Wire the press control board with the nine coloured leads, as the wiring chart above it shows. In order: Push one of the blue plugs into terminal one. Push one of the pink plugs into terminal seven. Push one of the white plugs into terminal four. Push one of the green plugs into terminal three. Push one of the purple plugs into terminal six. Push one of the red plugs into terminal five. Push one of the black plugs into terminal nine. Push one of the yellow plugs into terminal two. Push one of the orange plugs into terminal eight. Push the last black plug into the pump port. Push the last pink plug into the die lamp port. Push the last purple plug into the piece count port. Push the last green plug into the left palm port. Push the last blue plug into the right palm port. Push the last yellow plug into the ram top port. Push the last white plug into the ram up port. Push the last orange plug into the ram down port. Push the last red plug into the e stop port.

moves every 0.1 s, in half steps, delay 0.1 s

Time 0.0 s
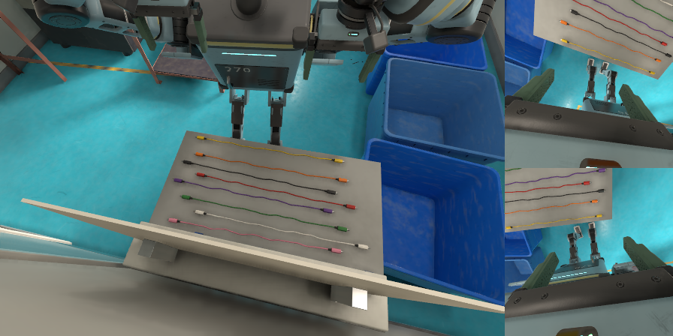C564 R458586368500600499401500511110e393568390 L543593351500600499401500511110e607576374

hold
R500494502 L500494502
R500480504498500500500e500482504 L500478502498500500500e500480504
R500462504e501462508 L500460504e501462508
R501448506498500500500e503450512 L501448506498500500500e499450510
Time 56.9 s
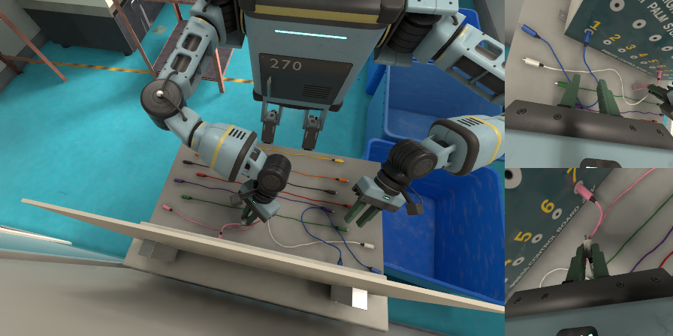C564 R495672290466588467430500572013e447606345 L564658284458576450409463519030e659603337

R565490480500462498500
R567494477500462498500
R564498474500462500500
R552508464500462500500
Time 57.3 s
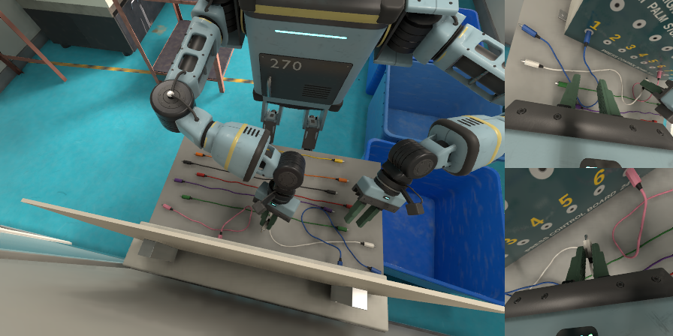C564 R509670285477588459413500549013e454605342 L564658284458576450409463519030e659603337

R539518455500464498500
R518526453500472498500
R503526458500482500500
R497516476
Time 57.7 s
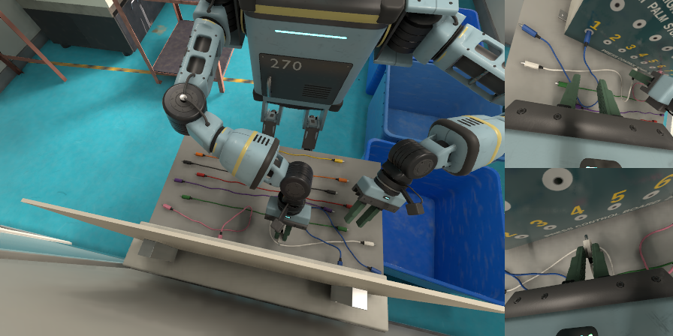C564 R518673277488588455403500525013e460606341 L564658284458576450409463519030e659603337

hold
hold
R498500500
R498500498500500500500
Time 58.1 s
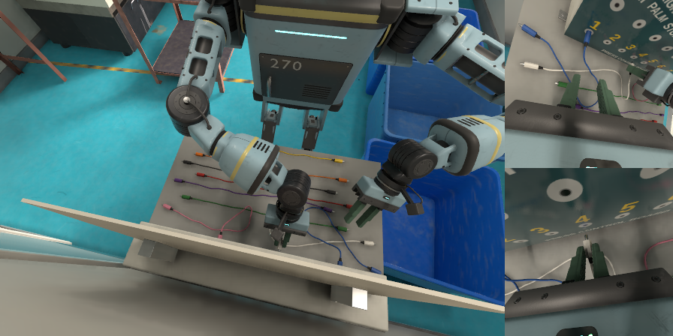C564 R518675274490588454402500522013e461607341 L564658284458576450409463519030e659603337

hold
R498500498500498500500
R494500493498496500500
R494500489498496500500
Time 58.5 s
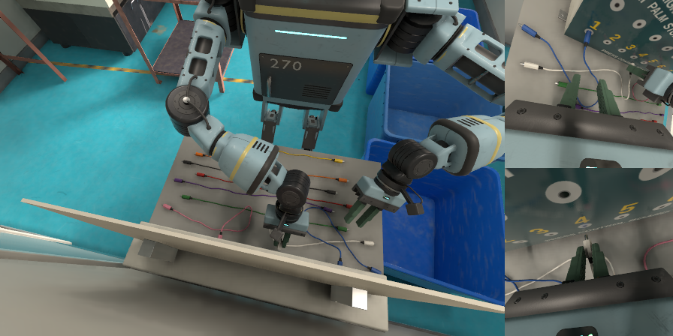C564 R517675273490588454402500521013e460607341 L564658284458576450409463519030e659603337

R495500485
R497500484
R499500484
R496500482
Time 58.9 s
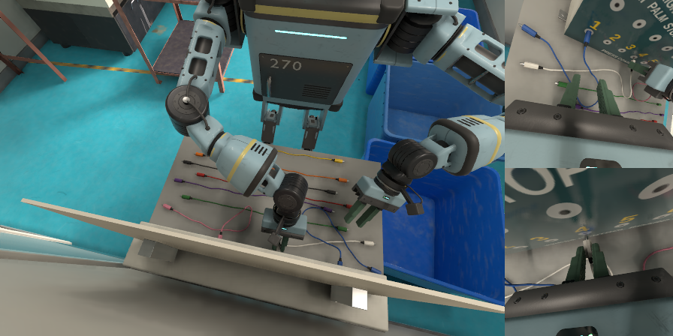C564 R516675270491588453402500519013e461607341 L564658284458576450409463519030e659603337

R496500480
R495500479
R494500473
R495500477
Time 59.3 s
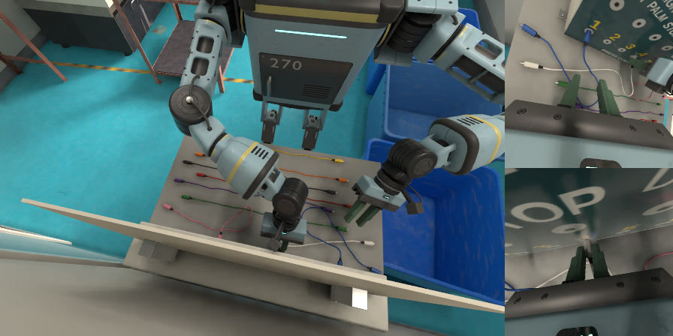C564 R516675268491588454402500520013e462608341 L564658284458576450409463519030e659603337

R494500475
R496500482
R499500496
R500502502
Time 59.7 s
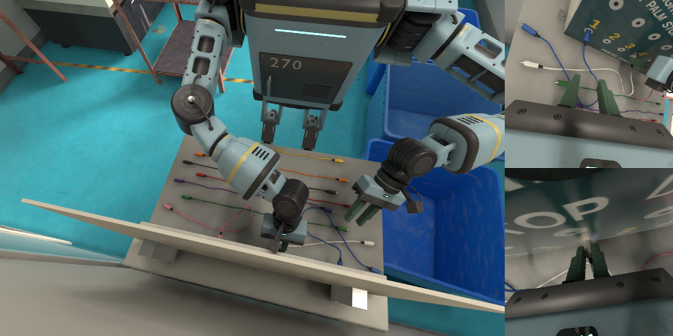C564 R516675268490589455402499520013e463608341 L564657284458576450409463520030e659603337

R501502504
hold
hold
hold
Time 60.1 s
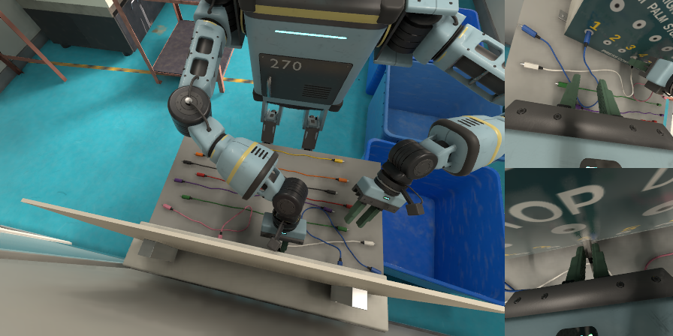C564 R516675268491588453402500519013e462607341 L564658284458576450409463519030e659603336

R499500496
R498502490502500500517
R498502492
R503500503
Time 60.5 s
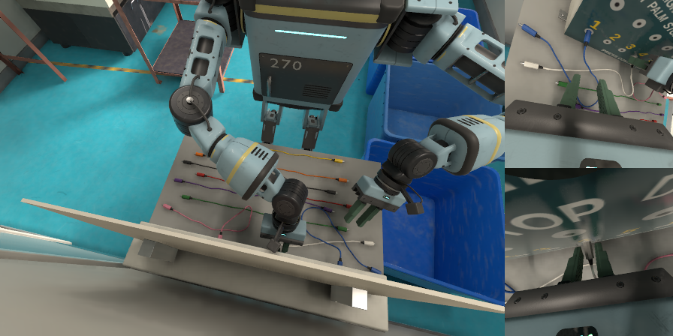C564 R515675267491588453402500520028e462608341 L564658284458576450409463519030e659603337

R505488532
R504476554498504500500
R490474566500518500500
R471480564500530500500
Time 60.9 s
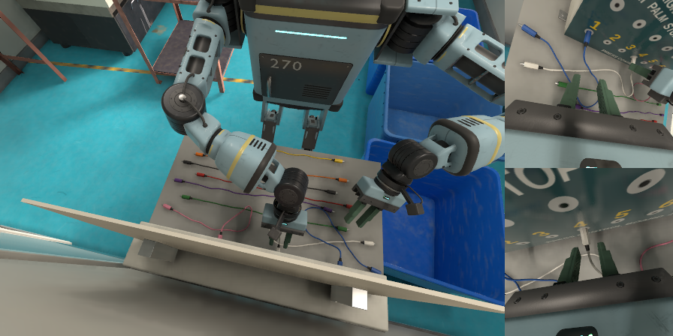C564 R516672275490588453402500522030e459606341 L564658284458576450409463520030e659603337

R454488553500536500500
R442496541502538500500
R436500535502538500500
R433504531500536502500
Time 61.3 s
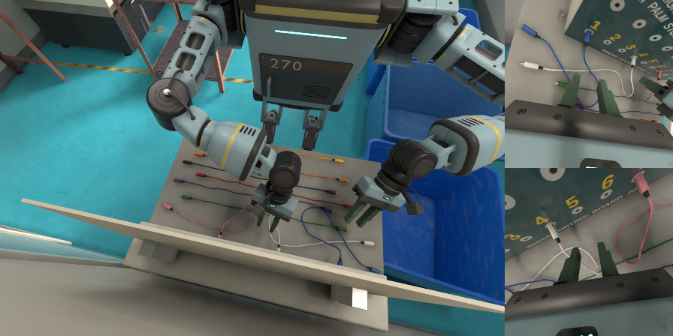C564 R505670286478588458412501547030e451604343 L564658284458576451409463519030e659603337

R435504529500536502500
R435504529502536500500
R435504529502536500500
R435504529500538502500
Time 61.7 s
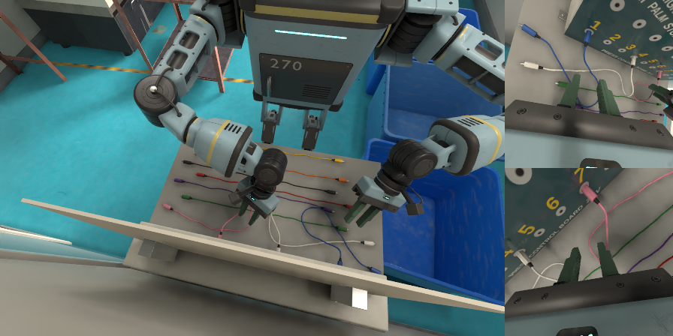C564 R491670292468588466428500569030e443604347 L564658284458576450409463519030e659603337

R435504531500538500500
R437504530500536500500
R437504530500536500500
R437502528500536500500
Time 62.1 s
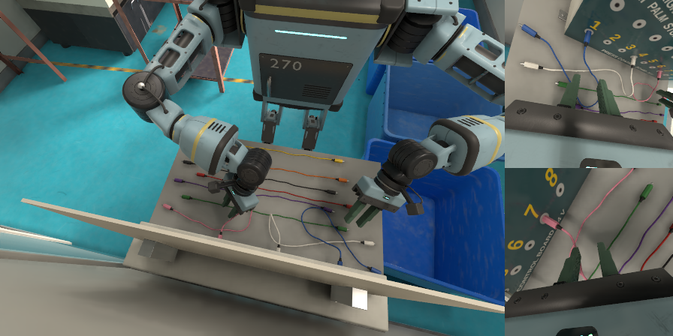C564 R477671298459588476450501586030e435605351 L564658284458576450409463519030e659603337

R437502528500536500500
R437504530502538502500
R437504530502536502500
R437504530500536500500
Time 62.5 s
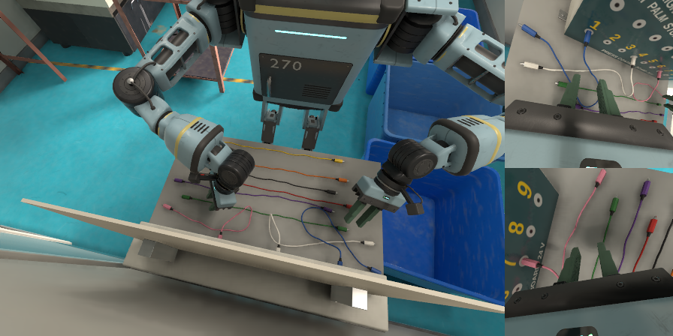C564 R463672304454588489476500597030e428606356 L564658284458576450409463519030e659603337

R437508532500536500500
R439512530500536500500
R441518529500538500500
R446524526500536500500
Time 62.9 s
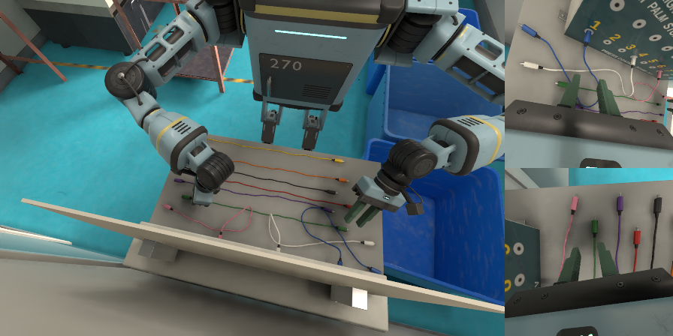C564 R449674311453588501503500600030e421607362 L564658284458576450409463519030e659603337

R454532522500526500500
R465530518500516500500
R480520511
hold
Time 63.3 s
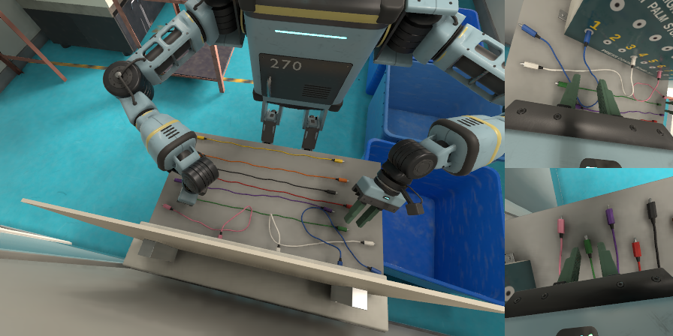C564 R440680315454588510521500598030e417610367 L564658284458576450409463519030e659603337

hold
hold
R499510494
R498522490
R499534494
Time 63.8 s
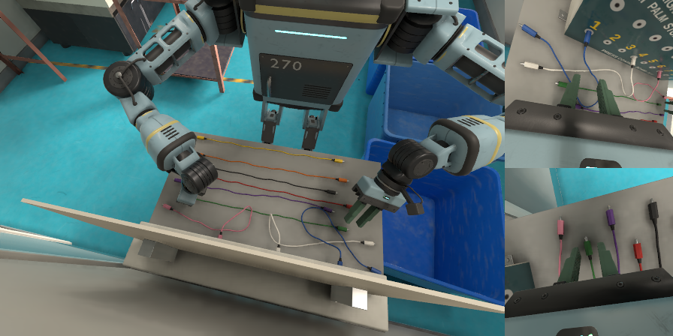C564 R439681315454588509520500598030e417611367 L564658284458576450409463519030e659603337

R500538498
R500534500
R500522498
R500510500
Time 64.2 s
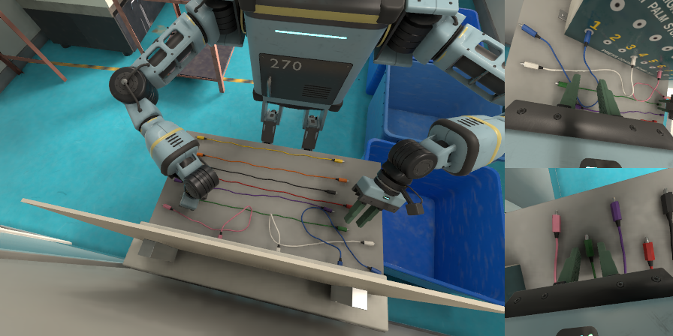C564 R439689314454588510520500598030e418614366 L564658284458576450409463519030e659603337

R500504500
hold
R500504500500500500471
hold
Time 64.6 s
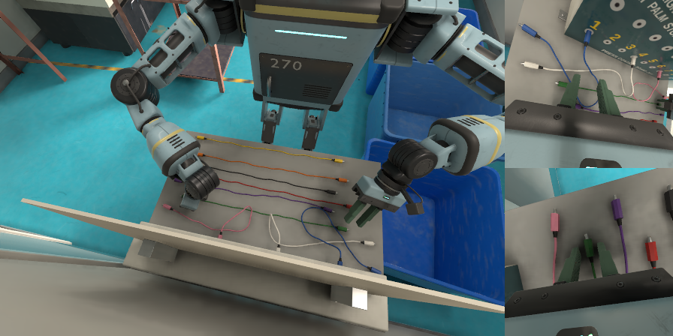C564 R439690314454588509520501598029e419615366 L564658284458576450409463519030e659603337

hold
hold
R500500500
R502476500502494500500
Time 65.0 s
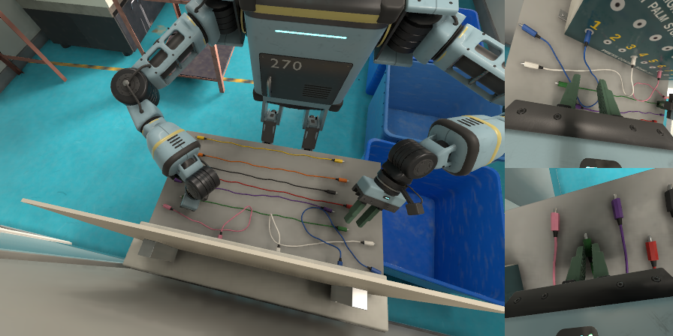C564 R439690314454588509520501598012e419615366 L564658284458576450409463519030e659603337

R509450496502486500500
R532438487500476500500
R555446480500466500500
R574464472500462500500
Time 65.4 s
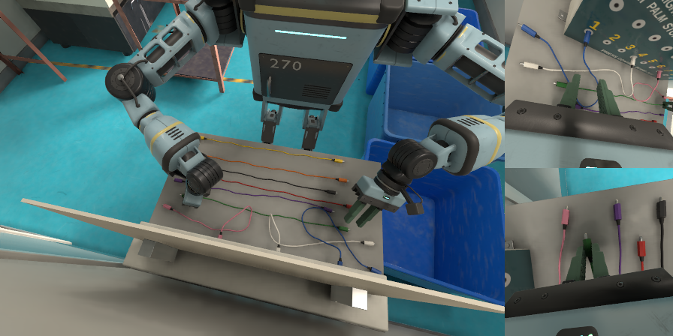C564 R444680312453588503507500600012e418611366 L564657284458576450409463520030e659603337

R583480467500462500500
R587488467500462500500
R589490466500462500500
R589492466500462500500
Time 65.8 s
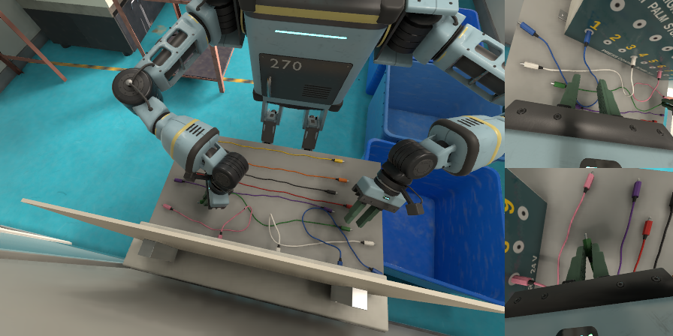C564 R462675305454588490478500598012e426609358 L564658284458576450409463519030e659603337

R587492467500462500500
R587492469500462498500
R589492468500460498500
R589492468500460500500
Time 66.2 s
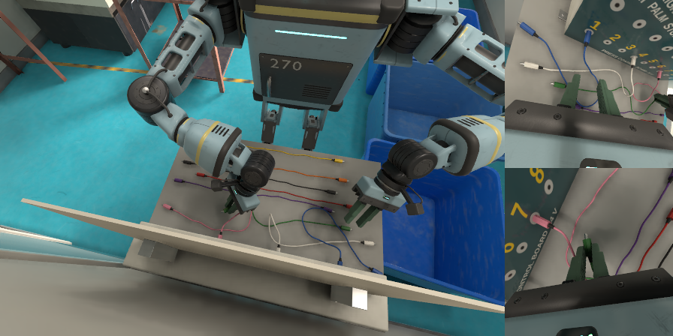C564 R482673299459588477451500587012e437608350 L564658284458576450409463519030e659603337

R589492468500462500500
R591490468500462498500
R589490468500462498500
R589490468500462498500
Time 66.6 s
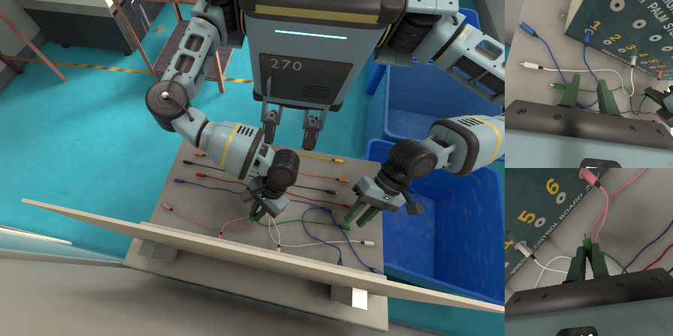C564 R501671292468588466428500569012e449607344 L564658284458576450409463519030e659603337

R589492468500462500500
R591492468498462500500
R589496466498462498500
R576506455500462498500
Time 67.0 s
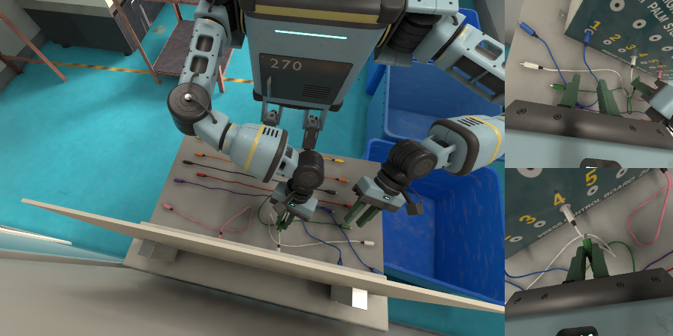C564 R521669285478588458411500546012e462605340 L564658284458576450409463519030e659603337

R561518442500462498500
R533526444500472500500
R506528454500484500500
R496518472500492498500
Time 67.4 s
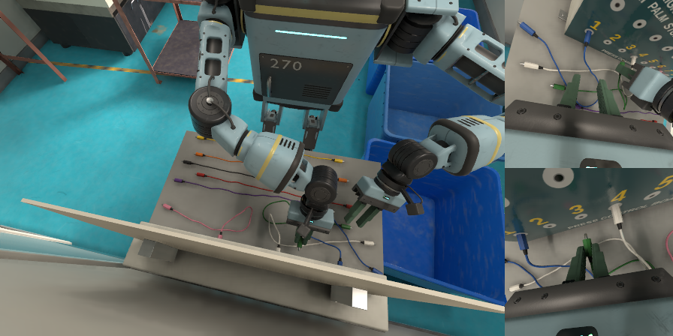C564 R532673274489588455403500523012e473607339 L564658284458576450409463519030e659603337

R496508491
hold
hold
hold
hold
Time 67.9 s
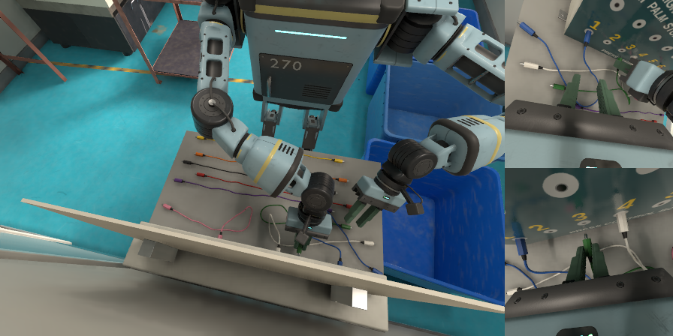C564 R532675272490588454402500521012e474608340 L564658284458576450409463519030e659603337

hold
R496500493498500500500
R493500485498498500500
R494500483
R497500484
R497500484
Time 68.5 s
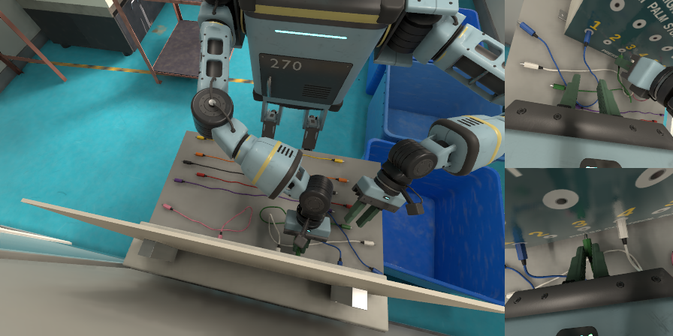C564 R530675269491588453402500520012e475609340 L564658284458576450409463519030e659603337

R496500482
R496498482
R495498479
R494498473
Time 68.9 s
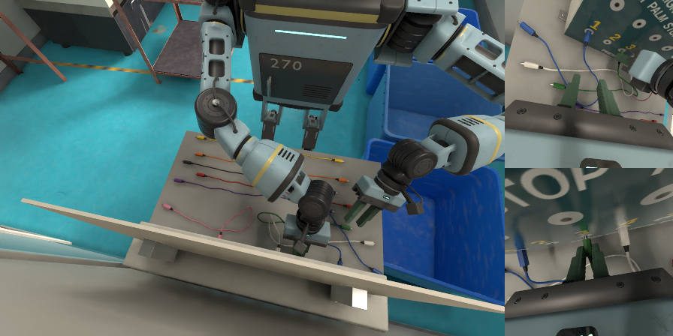C564 R530675267491588454402500520012e477609340 L564658284458576450409463519030e659603337

R494498471
R494498475
R493498479
R496500491
